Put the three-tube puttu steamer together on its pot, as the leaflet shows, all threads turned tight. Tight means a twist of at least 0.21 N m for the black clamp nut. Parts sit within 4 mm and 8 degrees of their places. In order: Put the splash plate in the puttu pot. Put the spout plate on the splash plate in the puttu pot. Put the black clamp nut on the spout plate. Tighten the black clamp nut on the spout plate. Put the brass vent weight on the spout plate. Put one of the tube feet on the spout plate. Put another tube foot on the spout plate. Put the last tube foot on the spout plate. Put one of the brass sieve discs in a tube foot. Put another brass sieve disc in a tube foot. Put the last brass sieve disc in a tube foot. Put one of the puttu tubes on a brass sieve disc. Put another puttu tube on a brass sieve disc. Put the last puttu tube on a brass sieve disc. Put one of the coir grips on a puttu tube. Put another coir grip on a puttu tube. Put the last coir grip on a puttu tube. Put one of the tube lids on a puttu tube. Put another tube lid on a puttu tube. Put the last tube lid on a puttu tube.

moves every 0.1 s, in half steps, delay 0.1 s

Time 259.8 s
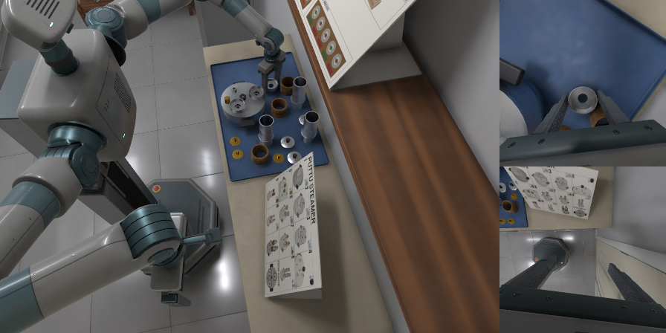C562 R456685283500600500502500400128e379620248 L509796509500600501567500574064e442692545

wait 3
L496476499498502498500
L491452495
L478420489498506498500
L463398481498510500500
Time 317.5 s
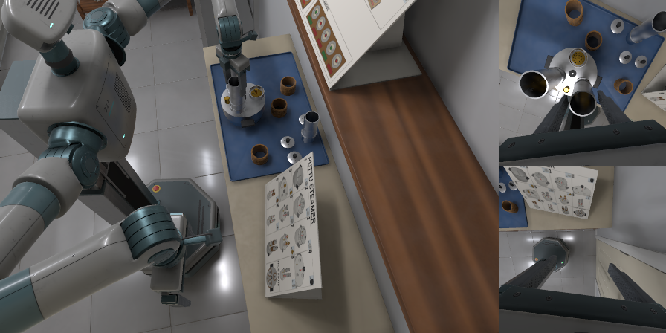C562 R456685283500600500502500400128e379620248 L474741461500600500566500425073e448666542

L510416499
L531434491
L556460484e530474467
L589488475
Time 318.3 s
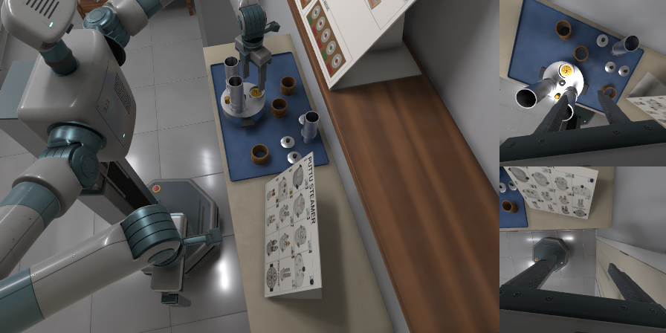C562 R456685283500600500502500400128e379620248 L496732454499600500566501425073e459661531

L632548463
L632548463
L632550463
L632552463
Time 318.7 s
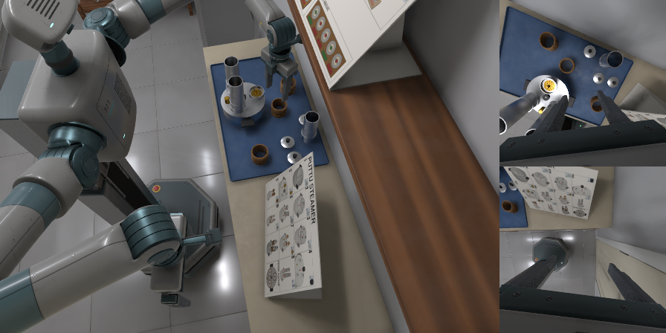C562 R456685283500600500502500400128e378620248 L517740449499600500566501425073e468665518

L632550465
L623548468
L611544470
L590546477
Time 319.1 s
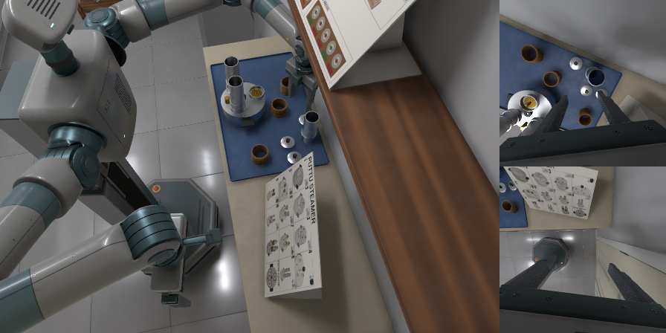C562 R456685283500600500502500400128e378620248 L537748443499600500566501425073e477671503

L568546482
L543546490502498498500
L523540495
L510534501
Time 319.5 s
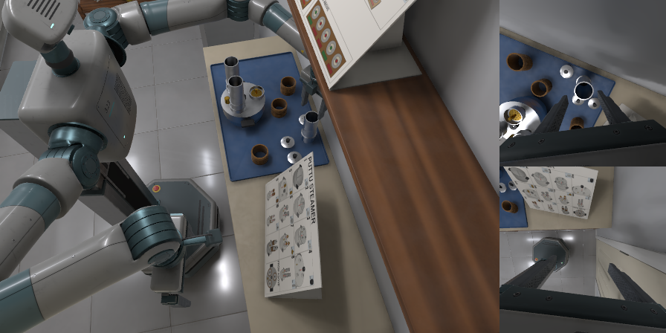C562 R456685283500600500502500400128e378620248 L546754441499600500566501425073e480675495

L502522502500500498500
hold
L498506502
hold
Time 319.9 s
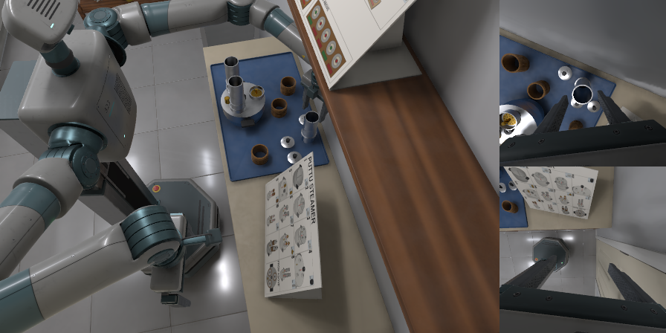C562 R456685283500600500502500400128e378620248 L547758440499600500567501425073e480678493

hold
hold
hold
L496526501
L494554503500500498500
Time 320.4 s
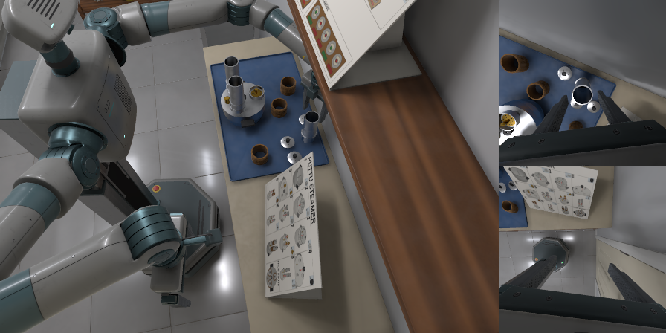C562 R456685283500600500502500400128e378620248 L547758440500600500567500425073e480678493

L494574503
L496572503
L496556503
L496538501
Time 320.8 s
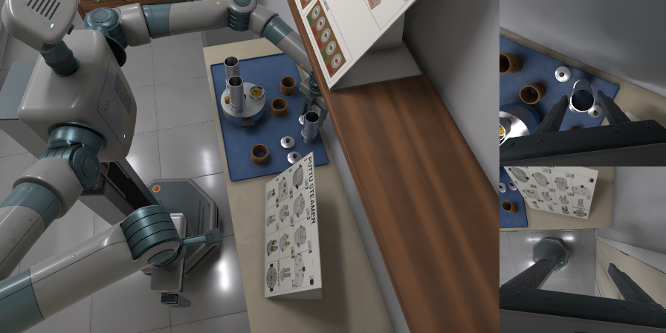C562 R456685283500600500502500400128e378620248 L547770440500600500567500425073e480684492

hold
L498508502
hold
hold
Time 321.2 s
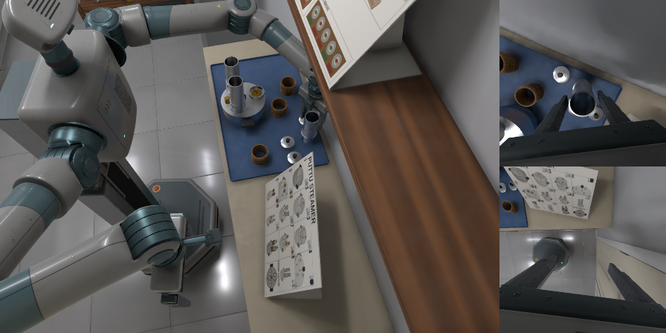C562 R456685283500600500502500400128e378620248 L546772440500600500567500425073e480686492

hold
L496498503500500500470
hold
hold
hold
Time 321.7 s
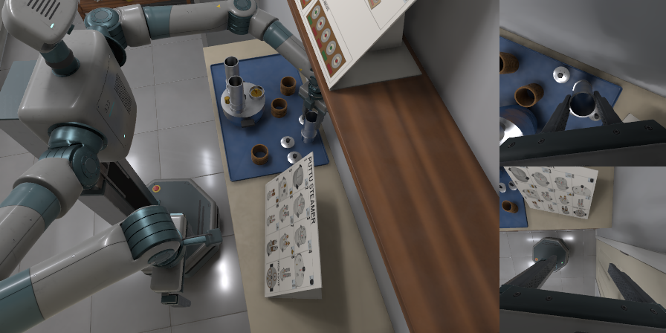C562 R456685283500600500502500400128e378620248 L546772440500600500567500425055e480686492

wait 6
L491474505
L482452513
L462430528
L438420545e473446581
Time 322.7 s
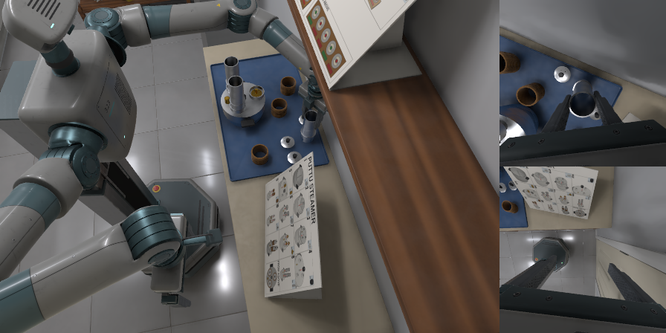C562 R456685283500600500502500400128e378620248 L545769441500600500567500425055e479683495

L414418561e464442600
L399414571
L391416574
L390414577
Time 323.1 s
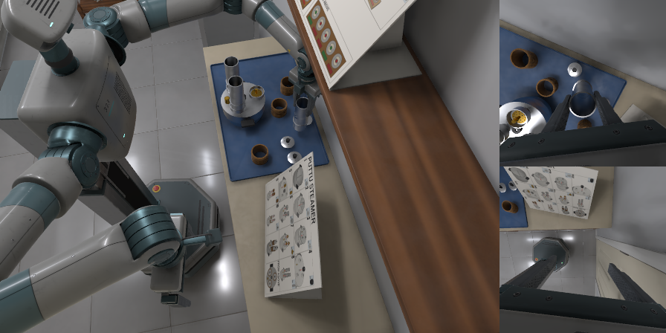C562 R456685283500600500502500400128e378620248 L535758448501600500567499425055e474676508

L390414577
L388416577
L388416577
L388418577
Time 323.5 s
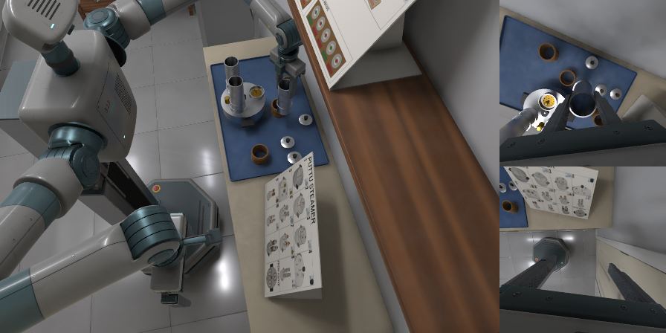C562 R456685283500600500502500400128e378621248 L519745460501600500567499425055e464668525

L393424574
L403434567e423470572
L415456557
L432476546
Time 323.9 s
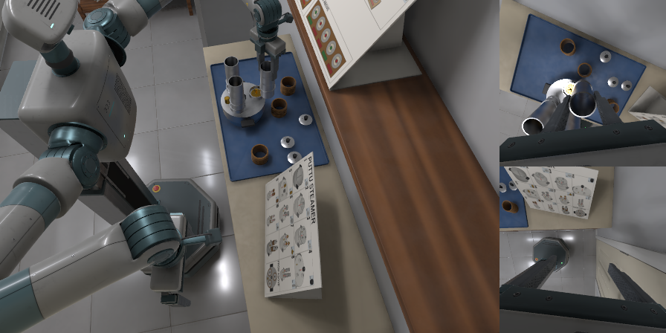C562 R456685283500600500502500400128e378620248 L500732472501600500567499425055e447662542

L452500533
L471516520
L483522510
L493520505
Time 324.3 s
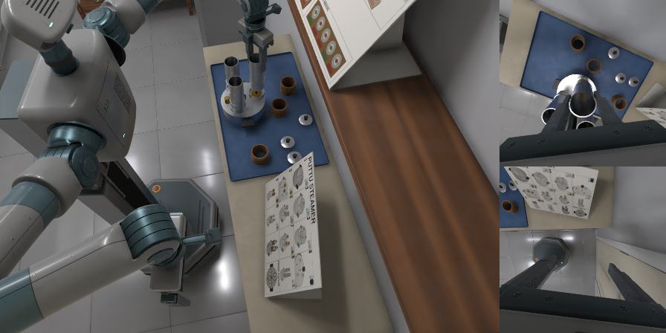C562 R456685283500600500502500400128e379620248 L493732477500600500567500425055e443662546

hold
hold
hold
hold
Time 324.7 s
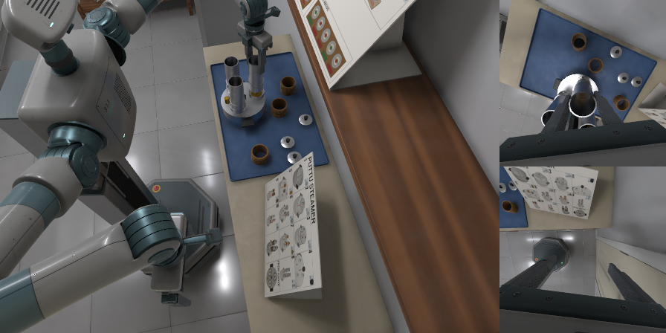C562 R456685283500600500502500400128e379620248 L493734478500600500567500425055e442664546

hold
hold
L498500498
hold
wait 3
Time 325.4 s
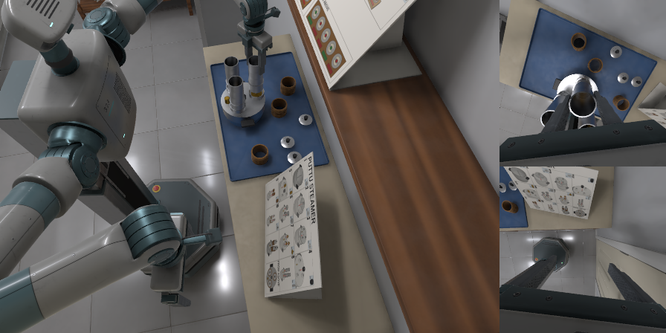C562 R456685283500600500502500400128e379620248 L493735477500600500567500425055e442664546

L498498500
L498502500
L500506500
L498510500
L498512500
L498512500
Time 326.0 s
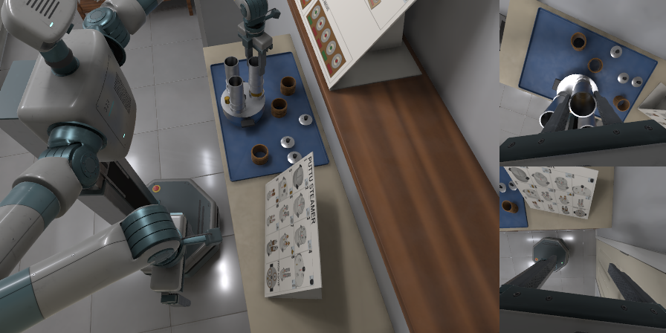C562 R456685283500600500502500400128e379620248 L493736477500600500567500425055e443665546

L498512502
L498512502
L498512502
L498512500
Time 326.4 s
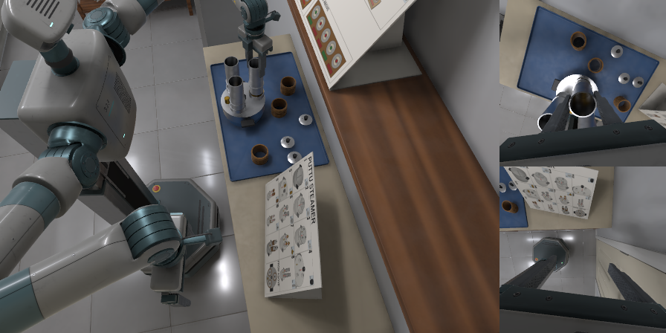C562 R456685283500600500502500400128e379620248 L493739477500600500567500425055e443666546

L498512500
L496512501
L496512501
L496510501
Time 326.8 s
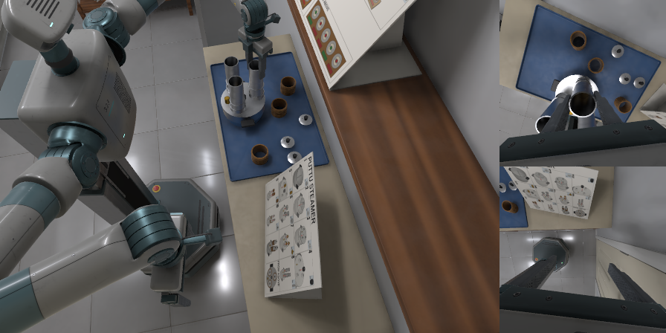C562 R456685283500600500502500400128e379620248 L493741477500600500567500425055e443667546

L498510500
L498512500
L498510500
hold
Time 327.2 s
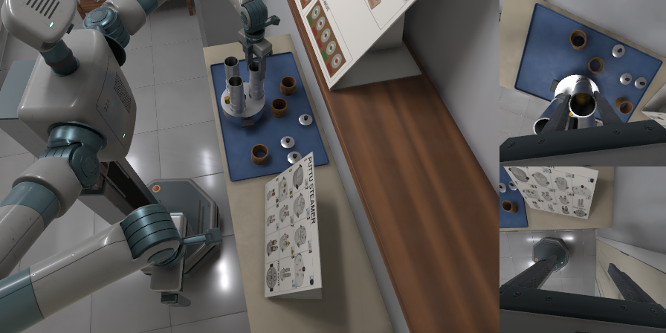C562 R456685283500600500502500400128e379620248 L493743477500600500567500425055e443668546

hold
hold
hold
L498498500500500500529
hold
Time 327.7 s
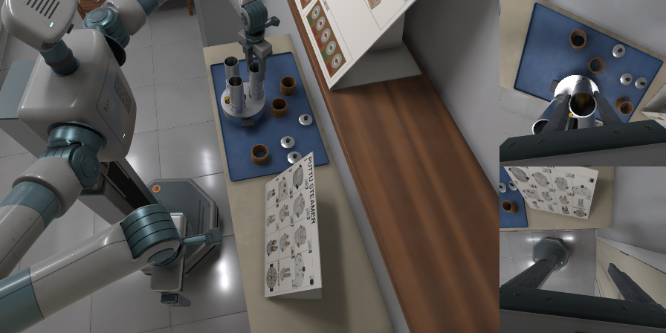C562 R456685283500600500502500400128e379620248 L493743477500600500567500425056e443668546

hold
hold
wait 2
L505476507
L514454514e500476498
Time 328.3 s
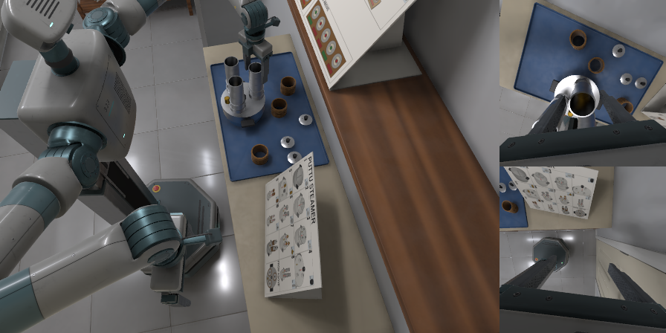C562 R456685283500600500502500400128e379620248 L493743477500600500567500425084e443668546

L527442522e500472498
L536452525e505476493
L546498524e513500490
L553546521e524520482
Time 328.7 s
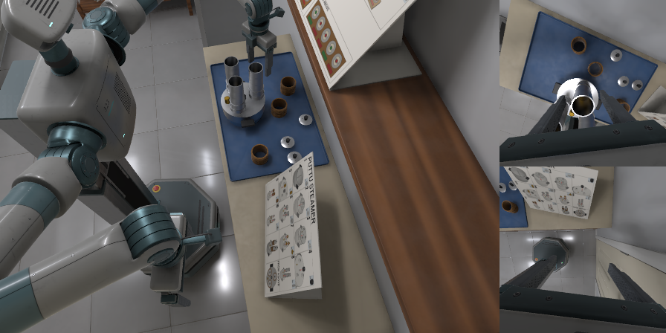C562 R456685283500600500502500400128e379620248 L498736481500600500567500425084e443664546

L562592511e535542475
L567616500500502500500e542552468
L566628484e554558456
L563630473
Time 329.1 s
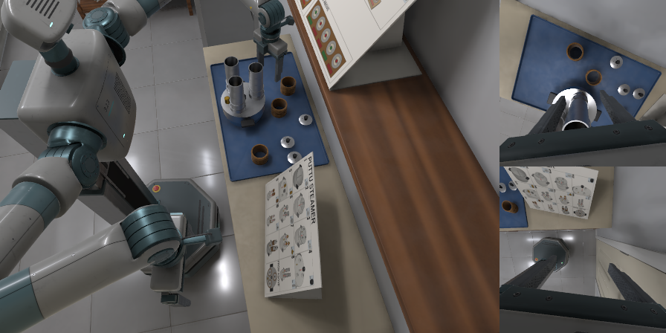C562 R456685283500600500502500400128e379621248 L509752481499600500566501425084e449671541

L553624464500500498500
L542616466
L527602474
L514586484
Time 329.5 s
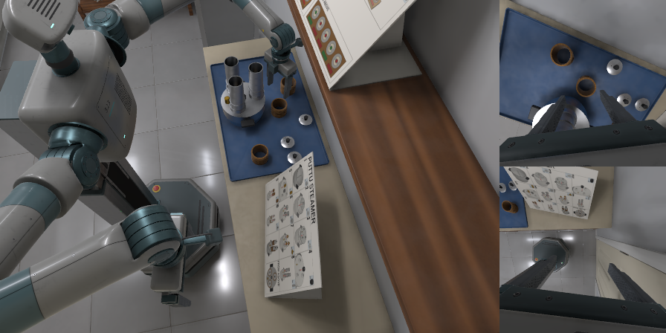C562 R456685283500600500502500400128e378621248 L516768477499600500566501425084e456678535

L503568493
L500552498
L498536500
L498524500
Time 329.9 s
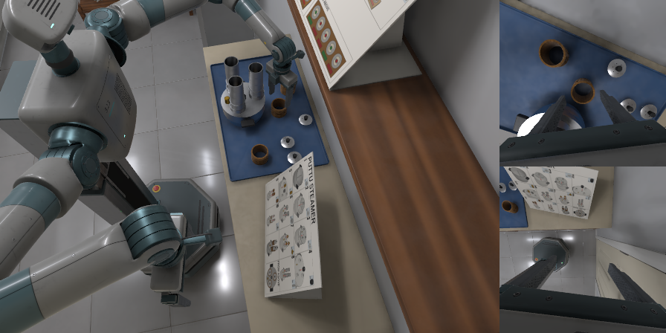C562 R456685283500600500502500400128e378621248 L517780475499600500566500425084e458686531

L498514500
hold
hold
hold
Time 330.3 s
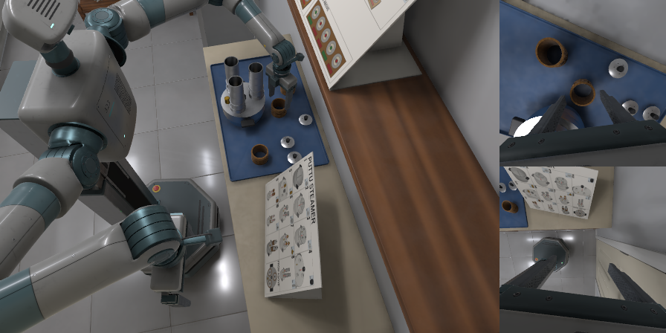C562 R456685283500600500502500400128e378621248 L517782475500600500566500425084e458687531

hold
L498522502
L498544502
L498560502
L498558500
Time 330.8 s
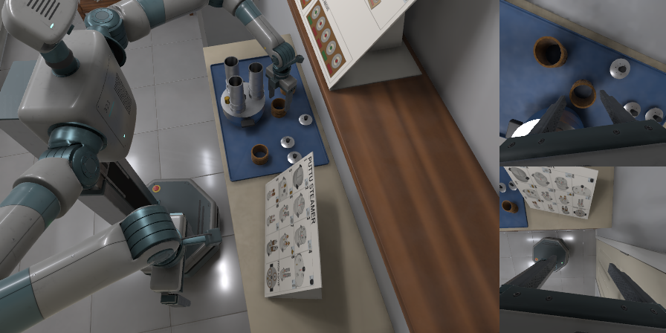C562 R456685283500600500502500400128e378621248 L517786475500600500566500425084e458688530

L498546500
L498530500
L498516500
hold
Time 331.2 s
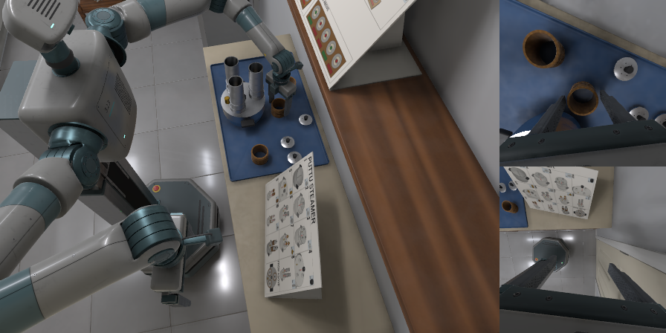C562 R456685283500600500502500400128e378621248 L517793475500600500566500425084e459693529

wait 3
L498500502500500500470
hold
hold
L498498500
hold
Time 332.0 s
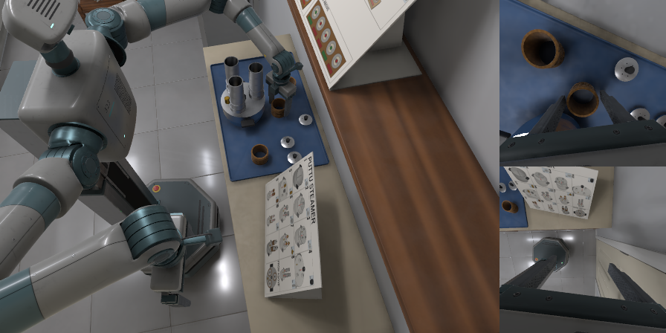C562 R456685283500600500502500400128e378621248 L517794475500600500566500425084e459693529

hold
hold
L498498500500500498500
Le505492495
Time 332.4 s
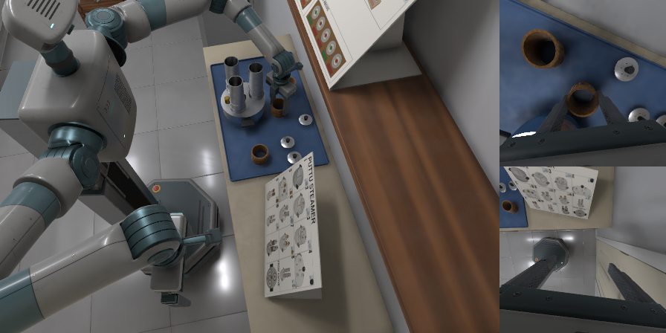C562 R456685283500600500502500400128e378621248 L517794475500600500566500425067e459693529

hold
L498498502
hold
hold
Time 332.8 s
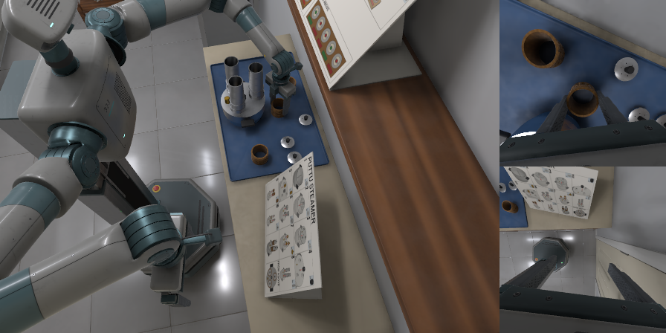C562 R456685283500600500502500400128e378620248 L517794475500600500566500425067e459692528

hold
L498478500
L498454500
L498422500
L496398501500500502500
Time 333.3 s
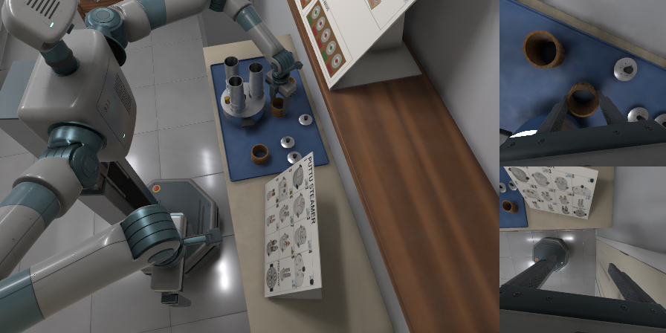C562 R456685283500600500502500400128e378620248 L517790475501600500566499425067e459689530

L496380501
L496368501
L498362502
L496360503
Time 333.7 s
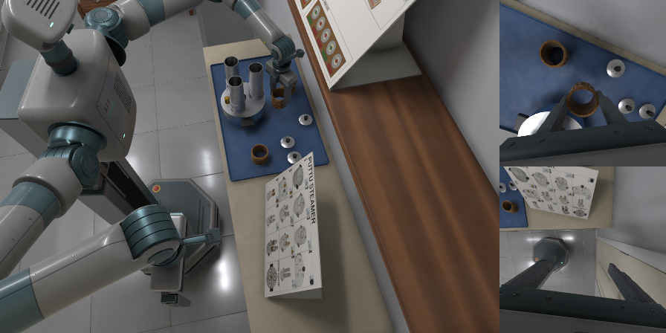C562 R456685283500600500502500400128e378620248 L517772475500600500566500425067e457680533

L490358501
L484358502e491430509
L480360503500502500500e486428512
L478360503
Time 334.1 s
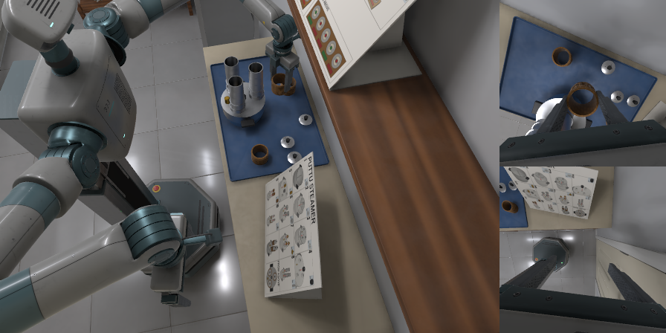C562 R456685283500600500502500400128e378620248 L516753475500600500566500425067e456673535

L474364504500504500500
L472372504
L460394506500504502500
L446420506500506502500
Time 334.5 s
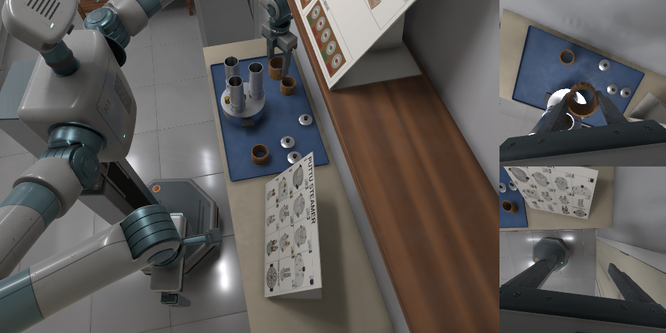C562 R456685283500600500502500400128e378621248 L513729476501600500565499424067e452660537

L426446509500508502500
L412464509500510500500
L411482511500510500500e457492537
L421500509500510502500e462496532
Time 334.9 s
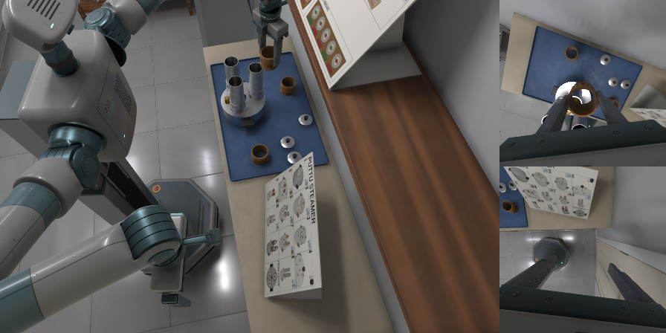C562 R456685283500600500502500400128e378621248 L502721477501600500562500421067e446658543

L442516506e475502522
L464526503e488510512
L482526501e495512507
L492522501e500512502
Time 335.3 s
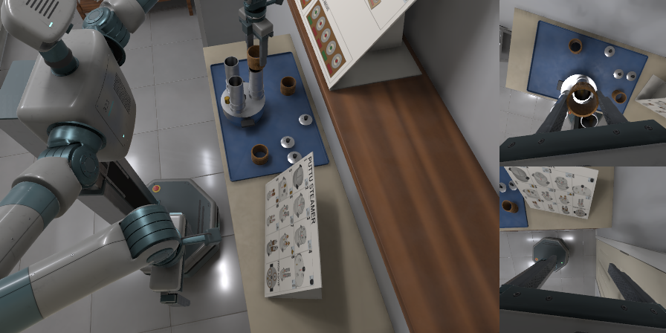C562 R456685283500600500502500400128e379620248 L493723477500600500559500419067e442658545

hold
hold
L498500500
hold
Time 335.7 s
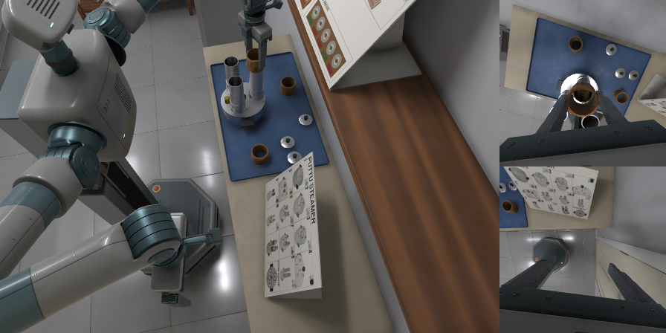C562 R456685283500600500502500400128e379620248 L493725477499600500559501419067e442659546

hold
hold
hold
L498504500500500498500
L496508501
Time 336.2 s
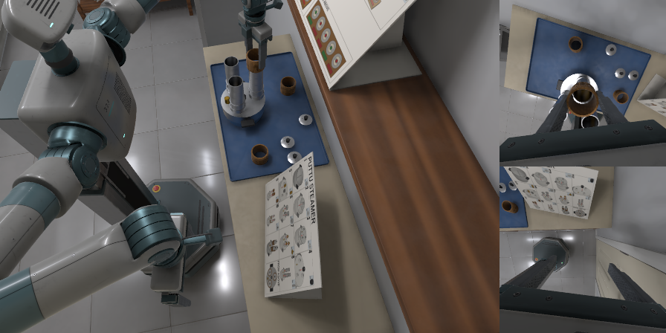C562 R456685283500600500502500400128e379620248 L493725477500600500559500419067e442659545

L496510501
L498510500
L498512500
L498512500
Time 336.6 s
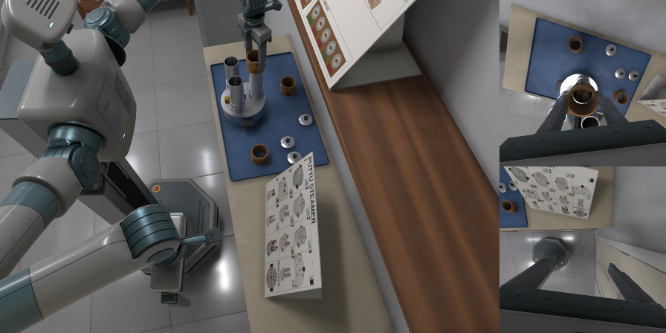C562 R456685283500600500502500400128e379620248 L493727477500600500559500419067e442660546

L498512502
L498510502
hold
hold
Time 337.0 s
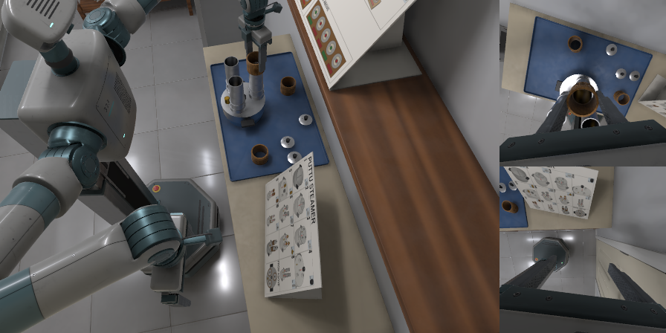C562 R456685283500600500502500400128e379620248 L493729477500600500559500419067e442661546

L496500501
hold
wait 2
L498526500498500500500
L498556500
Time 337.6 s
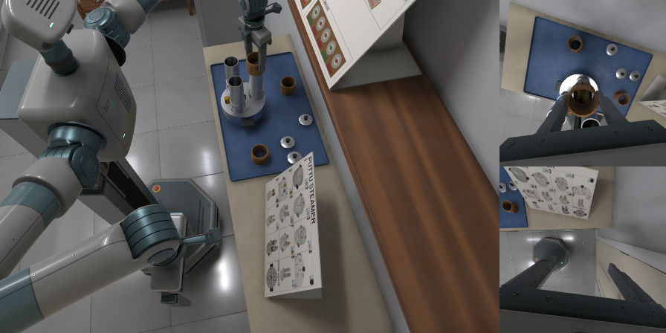C562 R456685283500600500502500400128e379620248 L493729477500600500559500419067e442662546

L498586500
L498600502
L498596500
L498582500e504534499
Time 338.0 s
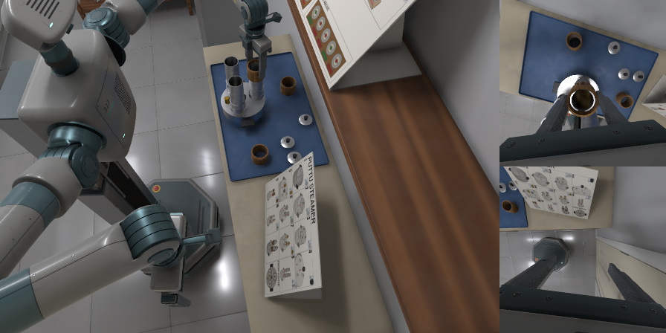C562 R456685283500600500502500400128e379620248 L493742477500600500559500419067e443669546

L496562501
L496544501
hold
L498512500
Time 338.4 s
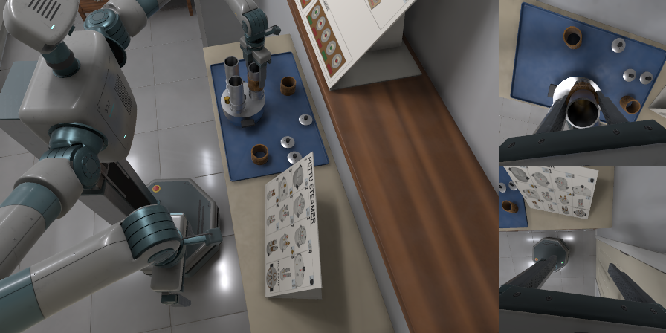C562 R456685283500600500502500400128e378621248 L493752477500600499559500419067e443672546

hold
hold
hold
L498498502500500500517
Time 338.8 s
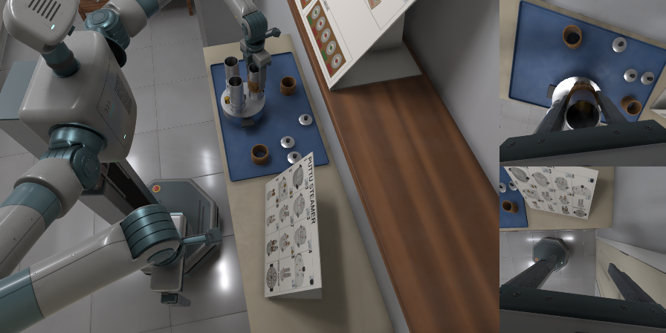C562 R456685283500600500502500400128e378621248 L493753477500600500559500419067e444672546

hold
hold
hold
hold
hold
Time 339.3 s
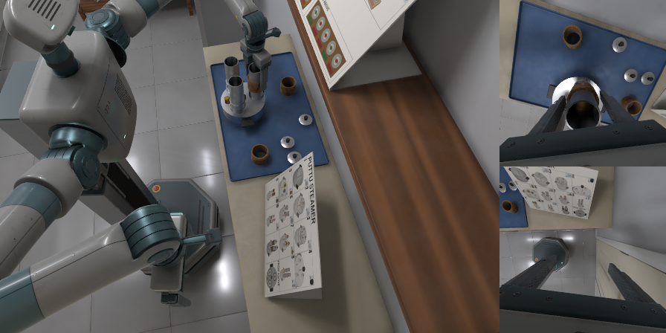C562 R456685283500600500502500400128e378621248 L493753477500600500559500419084e444672546

L498476500
L498454500
L503434504
L510434511500502500500
L526456525502504500500
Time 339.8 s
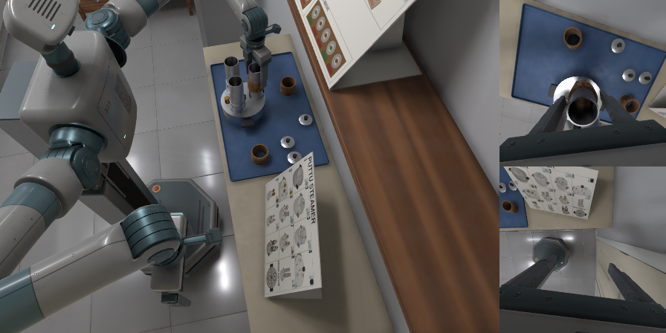C562 R456685283500600500502500400128e378621248 L493748477500600499559500419084e443670546

L544486538502508500500
L562524552500514500500
L574552562500520500500
L580574567500526500500e515530490
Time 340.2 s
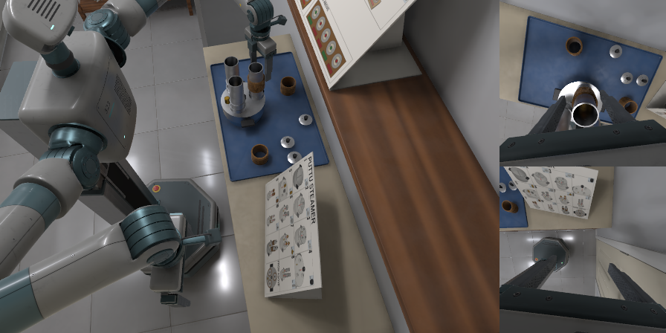C562 R456685283500600500502500400128e378621248 L500745483500600500555500416084e443670546

L581582569500534498500e520530485
L580584567502540498500e526534482
L576584564502544498500e525538478
L571578558502546498500
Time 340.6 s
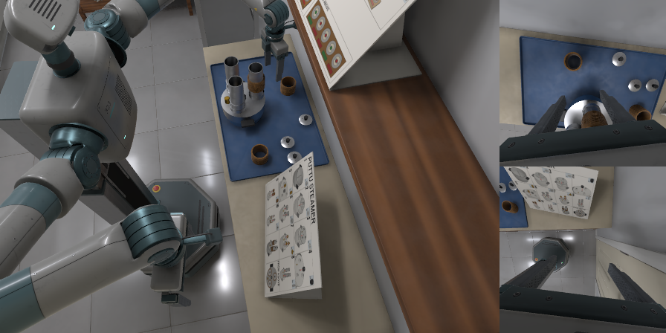C562 R456685283500600500502500400128e378621248 L513758494499600499539500408084e447675543

L565572555500546498500
L556564549500544498500
L548558542500540498500
L537556533501534496500
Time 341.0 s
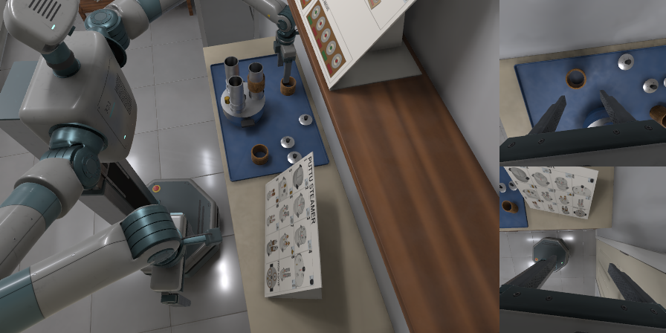C562 R456685283500600500502500400128e378621248 L523769502499600499516499401084e451681540

L530556526502528498500
L519552518502520498500
L510544511
L503532504
